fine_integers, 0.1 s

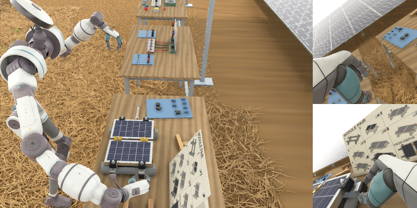R 730 -604 71, 3 90 -44, 100 -3 2, 12, tips 21 34 153, 24 78 155, 9 56 79. L 444 524 290, 0 1 -100, -100 0 0, 40, tips 21 -28 153, 33 -89 155, 9 -88 155. Base. Camera 800 -1633 1232, 0 83 -56, 100 2 2
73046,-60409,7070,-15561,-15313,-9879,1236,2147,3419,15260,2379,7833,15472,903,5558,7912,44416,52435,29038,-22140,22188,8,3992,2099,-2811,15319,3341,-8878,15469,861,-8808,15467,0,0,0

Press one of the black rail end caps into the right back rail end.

73065,-60590,7018,-15560,-15320,-9866,6,2095,3364,15261,2377,7837,15473,903,5556,7924,44463,52365,29026,-22142,22188,19,3975,2107,-2821,15320,3338,-8895,15478,862,-8803,15471,1,-8,-3
